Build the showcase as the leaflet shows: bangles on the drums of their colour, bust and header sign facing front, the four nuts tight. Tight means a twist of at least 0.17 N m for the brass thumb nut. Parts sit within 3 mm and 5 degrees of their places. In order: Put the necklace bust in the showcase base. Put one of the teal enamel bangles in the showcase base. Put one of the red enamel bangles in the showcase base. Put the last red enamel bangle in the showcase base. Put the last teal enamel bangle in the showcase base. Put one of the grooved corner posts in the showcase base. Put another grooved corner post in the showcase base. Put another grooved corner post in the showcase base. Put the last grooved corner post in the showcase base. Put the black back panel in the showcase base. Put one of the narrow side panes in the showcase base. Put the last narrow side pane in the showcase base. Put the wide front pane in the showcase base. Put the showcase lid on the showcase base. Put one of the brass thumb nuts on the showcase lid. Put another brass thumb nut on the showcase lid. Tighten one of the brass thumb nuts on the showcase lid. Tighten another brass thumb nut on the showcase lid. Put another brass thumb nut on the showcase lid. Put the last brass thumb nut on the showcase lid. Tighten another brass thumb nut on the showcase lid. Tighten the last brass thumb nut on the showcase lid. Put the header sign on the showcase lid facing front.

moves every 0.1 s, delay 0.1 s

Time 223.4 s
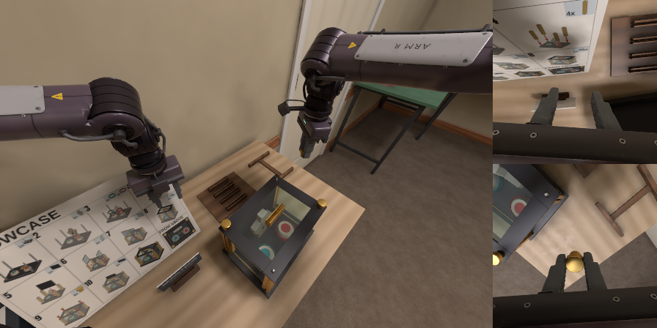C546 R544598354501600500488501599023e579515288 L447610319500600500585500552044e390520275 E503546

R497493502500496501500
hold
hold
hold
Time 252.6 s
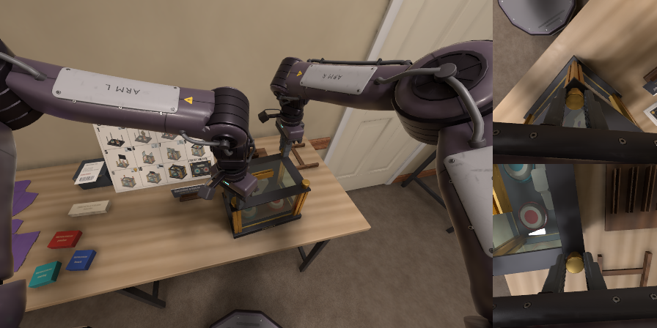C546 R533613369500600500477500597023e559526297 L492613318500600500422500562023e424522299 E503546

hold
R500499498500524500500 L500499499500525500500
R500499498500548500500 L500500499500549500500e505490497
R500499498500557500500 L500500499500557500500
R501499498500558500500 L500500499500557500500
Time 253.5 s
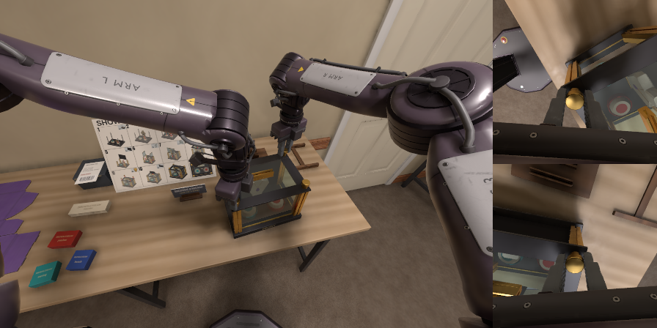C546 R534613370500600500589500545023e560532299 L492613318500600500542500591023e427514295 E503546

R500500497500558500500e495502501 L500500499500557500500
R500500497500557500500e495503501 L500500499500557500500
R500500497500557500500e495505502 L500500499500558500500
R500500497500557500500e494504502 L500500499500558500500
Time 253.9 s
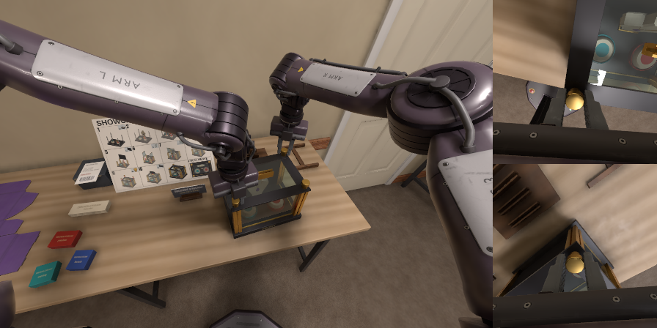C546 R534613370500600500592500461023e560532299 L492613318500600500597500526023e429509292 E503546

R500500497500557500500e495503501 L500500499500558500500
R500500497500557500500e495503501 L500500499500557500500
R500500497500557501500e496503502 L499500499500557500500
R499500498500557501500e495503501 L499500499500557500500e505497498
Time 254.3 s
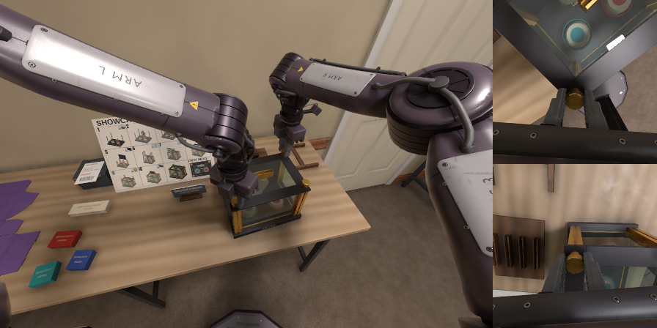C546 R534613370500600500530500404023e560532299 L492613318500600500582500443023e433504289 E503546

R499500498500557500500e495503501 L499500499500557500500e501502502
R500500498500557500500e495503501 L499500499500557500500e501501502
R500500498500558500500e496503501 L499500499500558500500e501502503
R500500498500558500500e495504502 L499500499500557500500
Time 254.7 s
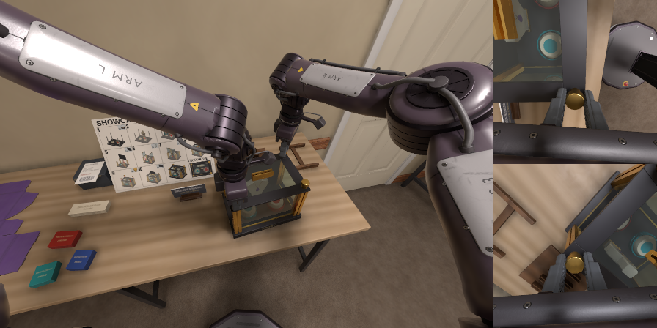C546 R534613370500600500437500422023e560532299 L492614318500600500497500400023e434502288 E503546

R500500498500557500500e495504502 L499500499500557500500e501502502
R500500498500557500500e496504501 L499500499500558500500e500504503
R500500498500557500500e496503501 L499500499500557500500e501503503
R500500498500555500510 L499500499500555500510
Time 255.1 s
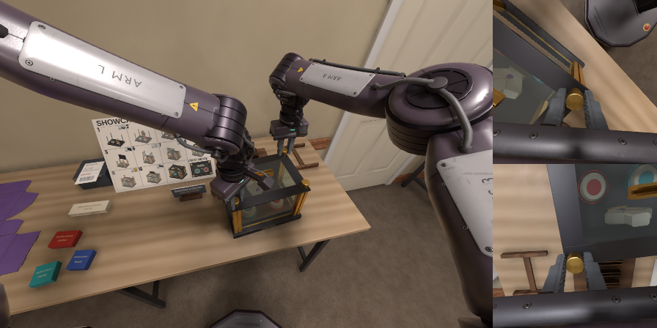C546 R534613369500600500401500487023e560532299 L492614318500600500429500429023e434502288 E503546

R500500498500540500509 L499500499500540500509
R500500498500524500500 L499500499500523500500
R500500498500511500500 L499500499500511500500
hold
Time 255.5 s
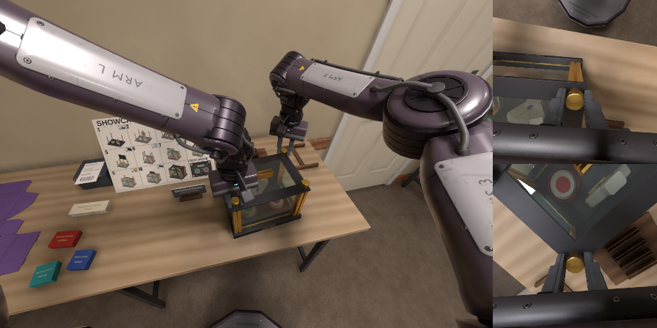C546 R533614370500600500408500538031e560534300 L492614318500600500404500474025e435501286 E503546

R500499498
hold
hold
hold
hold
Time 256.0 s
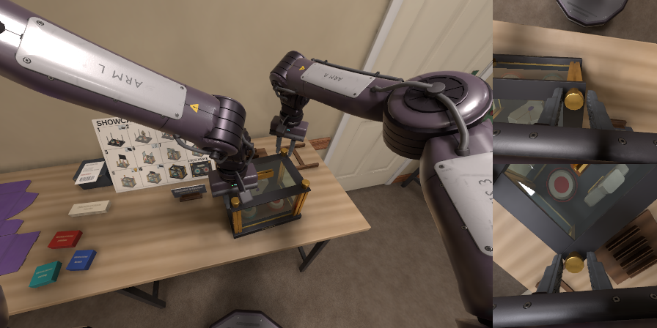C546 R534613369500600500408500539032e560534300 L492614318500600500403500475032e435501286 E503546

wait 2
R500499498500476500500 L500499499500476500500
R500499498500452500500e494491497 L500499499500451501500
R499499498500443500500 L500499499500443500500
R500500497500443500500 L500500498500442500500
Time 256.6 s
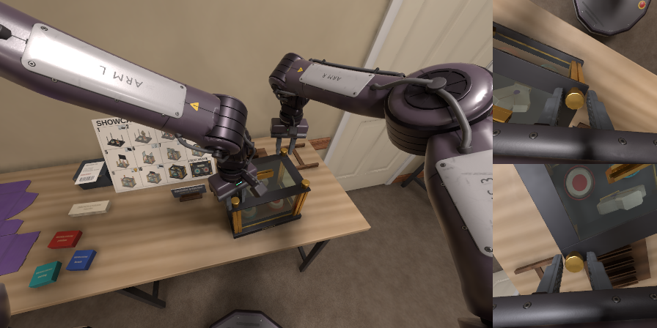C546 R534613370500600500400500493032e559532299 L492614318500600500425500434032e434503288 E503546

R500500497500443500500 L500500498500442500500
R501499498500443500500e496497499 L500499499500443500500e495512508
R501499498500443500500e497503501 L500499499500443500500
R500500498500443500500e497504501 L500500499501442501500
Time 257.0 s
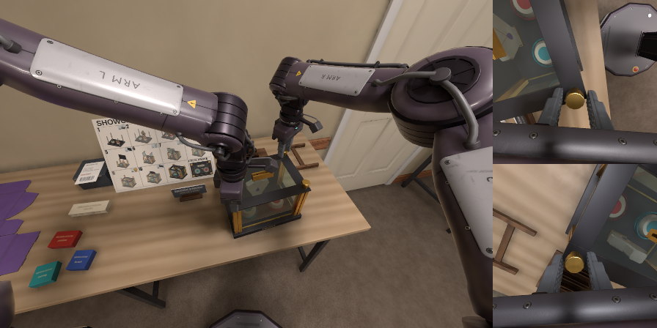C546 R534613369500600500441500419032e559528298 L492614318500600500503500400032e430508292 E503546

R500500498500443500500e496503501 L500500499500442501500
R500499498500443500500e496503501 L500499499500442500500
R500499498500443500500e497503501 L500499499501443500500
R500499498500443500500e497504501 L500500498500443500500
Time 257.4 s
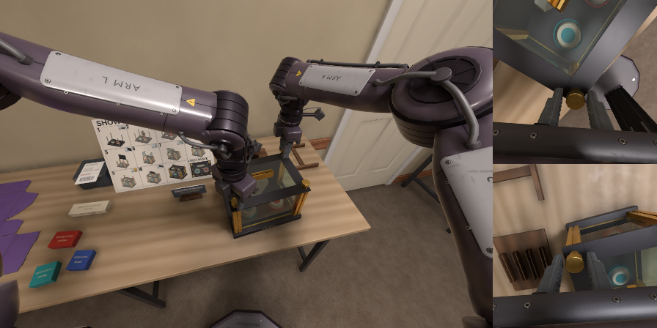C546 R534614369500600500523500403032e559528298 L492614318500600500579500438032e427514295 E503546

R501499498500443500500e496504501 L500500499500442500500
R501500498500443500500e497504501 L500499499500442501500
R500500498500443500500e496505502 L500499498500443501500
R500500498500443500500 L501500499501443500500e500506503
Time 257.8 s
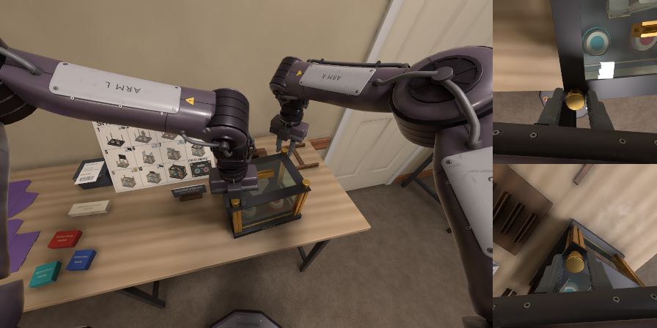C546 R534613369500600500589500455032e559528298 L492614318500600500598500521032e425519298 E503546

R500499498500442500500e496503501 L500500499501442500500e501502501
R500498498500442500500e497505502 L500499498500442500500
R501500498500443500500e497505502 L500499498500443500500e502500501
R501500498500443500500e496504501 L500500499500443500500e502500500
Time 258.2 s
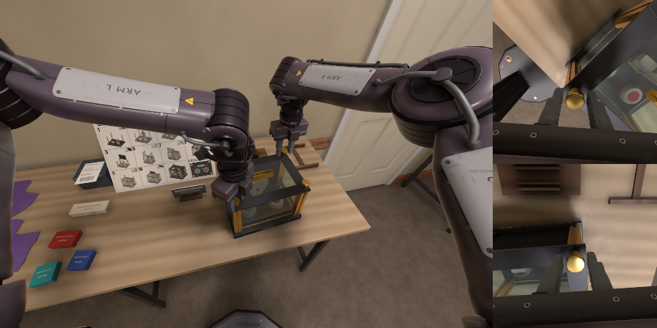C546 R534613369500600500592500540032e559528298 L492614318500600500547500588032e424521299 E503546

R500500498500443500500e496504501 L500499499500442500500e502499500
R500499498500443500500e496503501 L500499499500442500500e502500501
R500499498500443500500e496504502 L500499499500443500500e501503502
R500499498500446500484 L500500499500445500484e502500500
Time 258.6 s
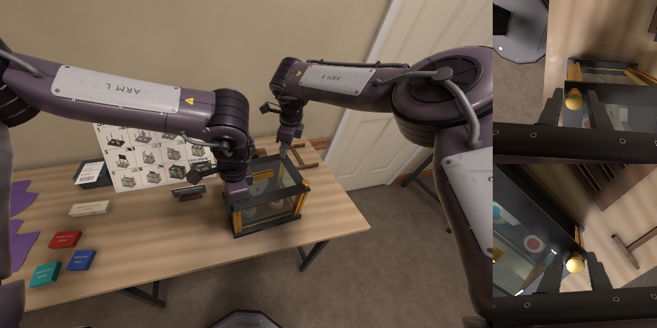C546 R534613369500600500529500596032e559528298 L492614318500600500462500593032e424520298 E503546

R501500498500461500500 L500500499500460500500
R501499498500477500500 L500499498500477500500
R500499498500489500500 L500499498500489500500
hold
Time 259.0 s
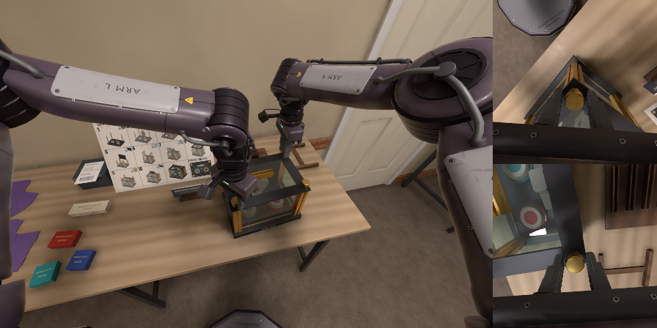C546 R534613369500600500478500598024e558526297 L492613318500600500421500561027e424521298 E503546

hold
hold
R500500498500500500492 L500500499500500500492
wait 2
R500500498500524501500e499513505 L500500499500525500500e504493498
R500500498500548501500 L500500499500549500500
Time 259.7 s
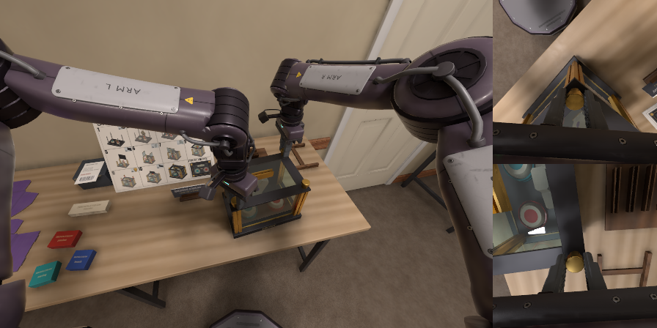C546 R534613370500600500477500597023e558525297 L492613318500600500420500560023e424521299 E503546

R500500498500557500500 L500500499500557500500
R500500498500558500500 L500500499500557500500e506489496
R500500498500557500500e498510503 L500500499500557500500
R500500498500557500500e497505501 L500500499500558500500
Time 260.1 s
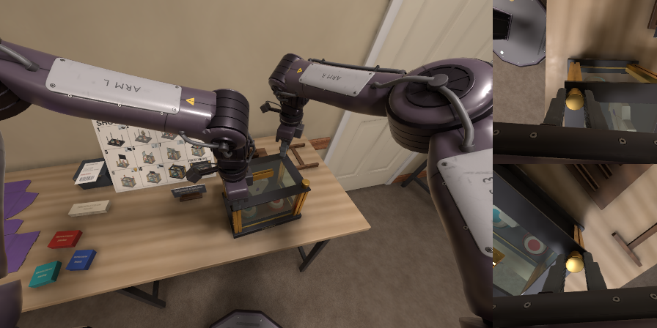C546 R534613369500600500553500585023e560531299 L492614318500600500488500599023e426516296 E503546

R500500498500557500500e495503501 L500500499500558500500
R500500498500557500500e497502500 L500500499500558500500
R500500498500557500500e496504501 L500500499500558500500
R500500498500557500500e497504501 L500500498500557500500
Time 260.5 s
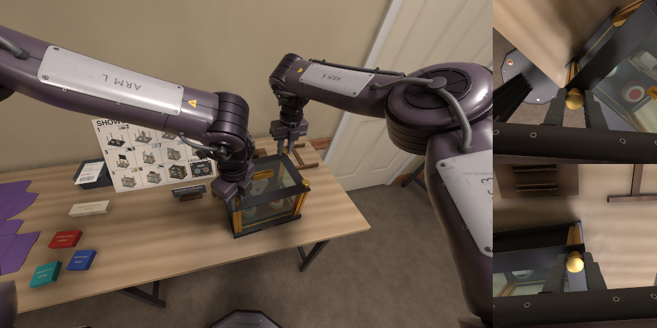C546 R534613369500600500599500515023e560532299 L492614318500600500569500573023e429510293 E503546

R500500498500557500500e497504501 L500500498500558500500
R500500498500557500500e497505501 L500500498500558500500
R500500498500557500500e496504501 L500500498500558500500
R500500498500557500500e496503501 L499500498500558500500e508494496
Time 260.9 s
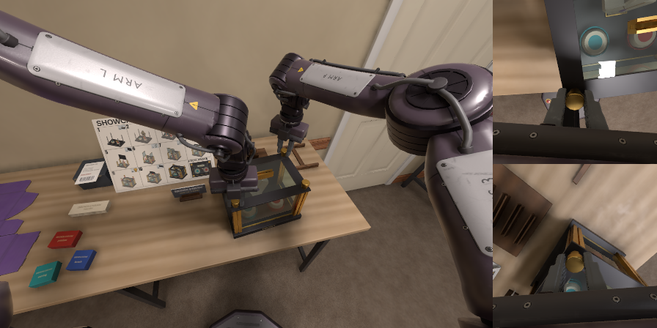C546 R534613369500600500576500435023e560532299 L492614318500600500600500494023e432505290 E503546

R500500498500557500500e496503501 L499500498499557500500
R500500498500557500500e496503501 L499500498499557500500e502502502
R500500498500557500500e495503501 L499500498500558500500
R500500498500557500500e495504501 L499500499500558500500e501502502
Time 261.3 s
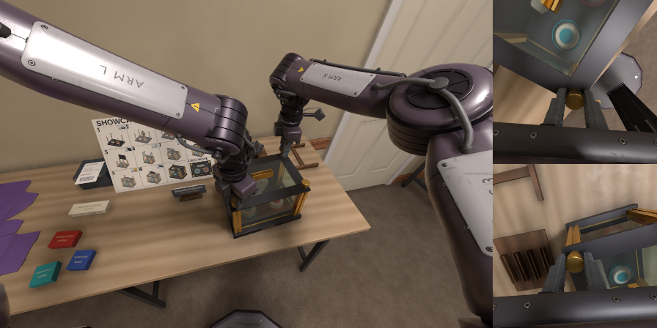C546 R533613370500600500500500400023e560532299 L492614318500600500560500420023e434503288 E503546

R500500498500557500500e495504502 L499500499500557500500e501502503
R500500498500557500500e495504502 L499500499500557500500e500503503
R500500498500557500500e495503501 L499500499500558500500e501503503
R500500497500557500500e495503501 L499500499500558500500e502502502
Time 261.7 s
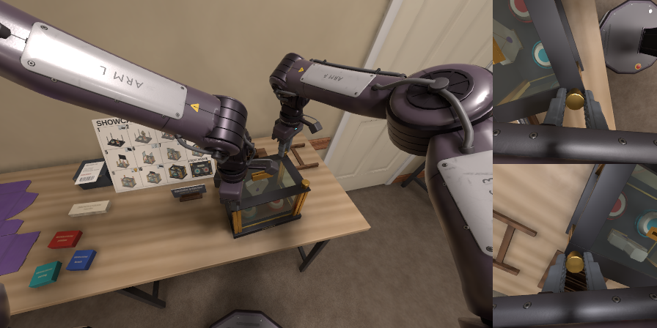C546 R533613370500600500424500436023e560532299 L492614318500600500477500403023e434502288 E503546

R500500497500557500500e495503502 L499500499500557500500
R500500497500554500510 L499500499500554500510
R500500497500540500509e496506502 L499500499500540500509
R500500497499524500500 L499500499500524500500
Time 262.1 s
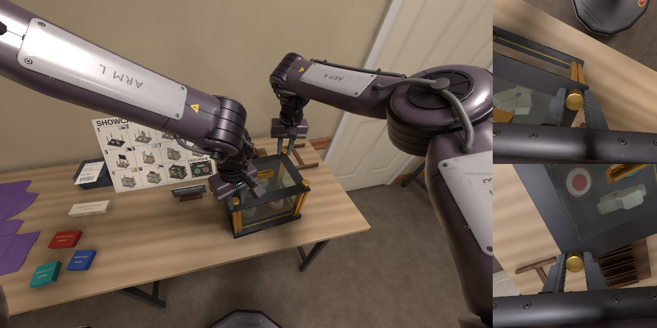C546 R534614370500600501401500515023e560533299 L492614318500600500411500454023e436500286 E503546

R500500497499511500500 L499500499500511500500
hold
hold
hold
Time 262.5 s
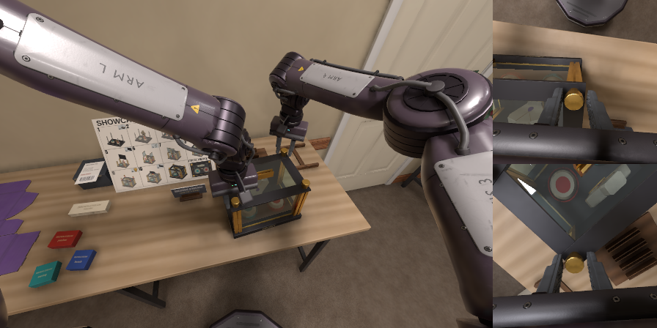C546 R534614369500600500407500536032e560534299 L492614318500600500403500475032e437499285 E503546

hold
hold
R500500498501476500500 L500499499500476500500
R500500498501452500500 L500499499500451501500
R500499498500443500500 L500500499500443500500
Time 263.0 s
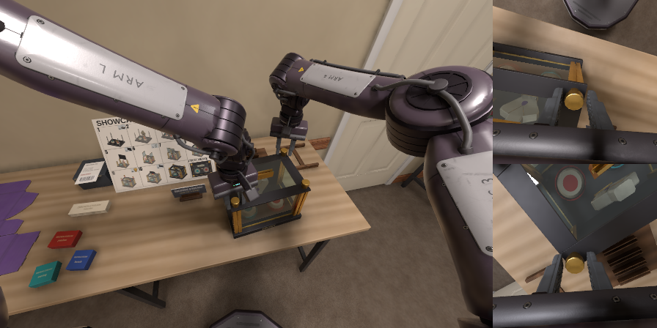C546 R534614369500600500401500512032e560533299 L492614318500600500413500452032e436500286 E503546

R500499499500443500500e491490497 L500500499501443500500
R500499498500443500500 L500499499500443500500
R500499497500443500500e495499500 L500499499500443500500e494512510
R500499498500443500500e497505502 L500500499500442500500
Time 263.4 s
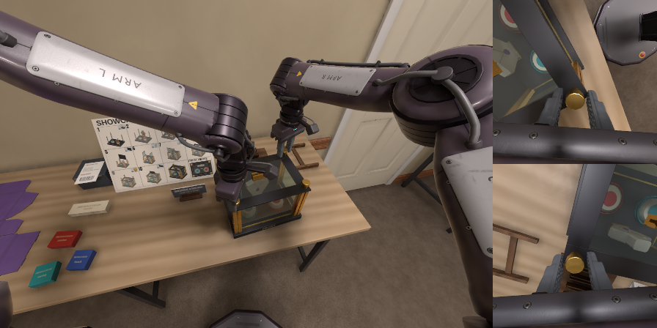C546 R534613369500600500427500432032e559527297 L492614318500600500481500402032e432506290 E503546

R501500499500443500500e496506502 L500500499500442500500
R501500498500443500500e496504501 L500500499500443501500
R500500498500443500500e497504501 L500499498500443501500
R500499498500443500500e497503501 L500499498501443500500
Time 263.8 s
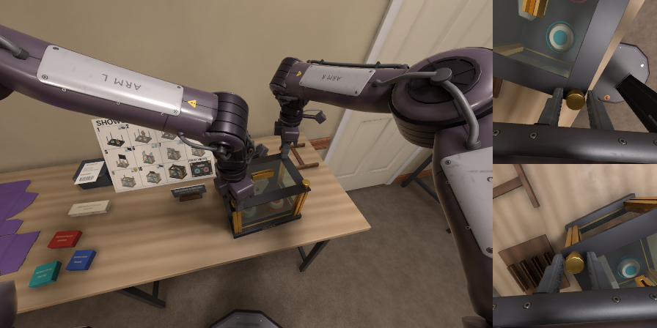C546 R534614369500600500515500401032e559528298 L492614318500600500571500429032e428512294 E503546

R500499498500443500500e497502500 L500500499501443500500
R500499498500443500500e496502500 L500500499500442500500
R500499498500443500500e496504501 L500499499500442500500
R500500498500443500500e497504501 L500499499500443500500
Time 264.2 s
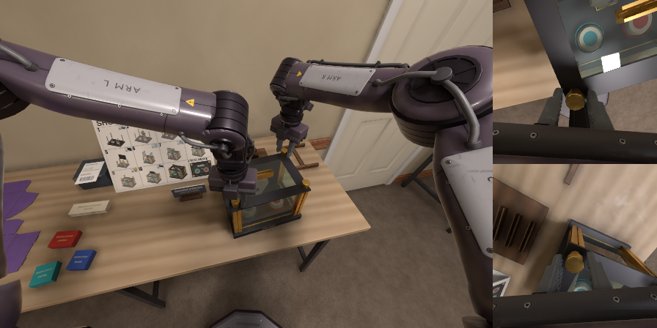C546 R534614369500600500579500439032e559528298 L492614318500600500600500498032e426516297 E503546

R500500498500443500500e497504501 L500500498500443500500
R501499498501443500500e497505502 L500500499500443501500e501506504
R500499498500442500500e497504502 L500499499500443501500e503500500
R501500498500443500500e495503501 L501499498500443500500
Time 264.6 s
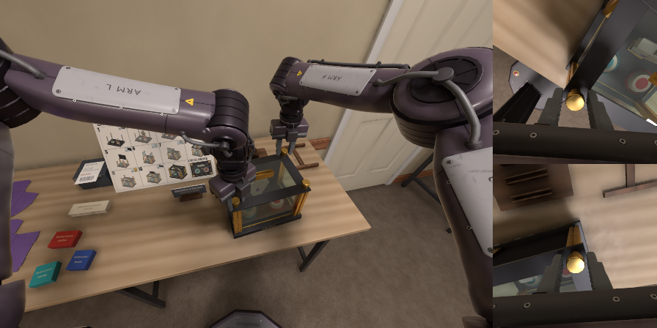C546 R534614369500600500598500521032e559528298 L492614318500600500566500575032e424520298 E503546

R501499498500443500500e496503502 L501499498500442500500e501500500
R500499498500443500500e496504502 L499500499500442500500e502500501
R500500498500443500500e496504502 L500499499500443500500e501502502
R500500498500443500500e496504501 L500500499500443500500e502501501
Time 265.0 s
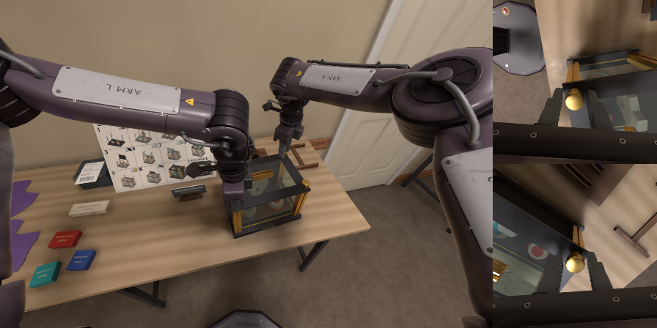C546 R534614369500600500538500593032e559528298 L492614318500600500475500597032e424521299 E503546

R500499498500445500484 L500500499500445500484
R501499498500460500500e495500500 L500499498500460500500e500505502
R500499498500477500500 L500499498500477500500
R500500498500490500500 L500499499500489500500
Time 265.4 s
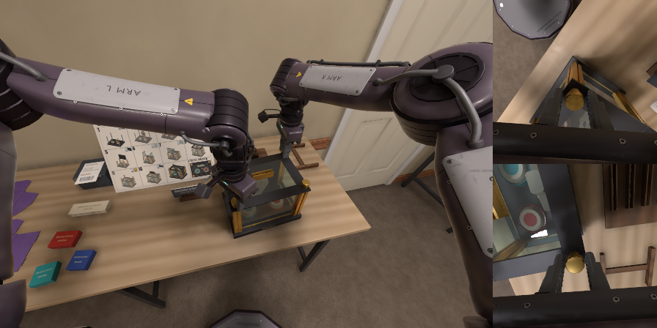C546 R534614369500600500481500598024e559527297 L492614318500600500426500567032e424522299 E503546

R500499498500497500500
hold
R500499498500500500492
L500500499500500500492
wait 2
R500500498500524500500 L500500499500525500500
